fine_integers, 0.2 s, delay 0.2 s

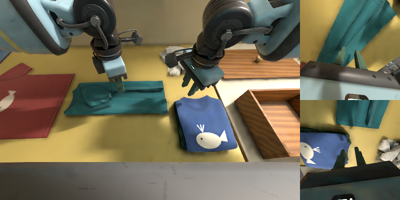R 462 -131 90, 6 0 -100, 92 39 6, 29. L 472 105 95, -3 2 -100, -92 -40 2, 29. Base. Head 0 58. Camera 224 0 394, 53 0 -85, 0 -100 0
46227,-13087,9010,17060,25805,569,2867,47216,10456,9488,-26253,17192,511,2855,0,0,0,-3,10118

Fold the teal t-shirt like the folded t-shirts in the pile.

43956,-12378,9242,13482,27496,1057,2867,50523,9128,9486,-28059,13623,766,2855,0,4,0,-3,10114
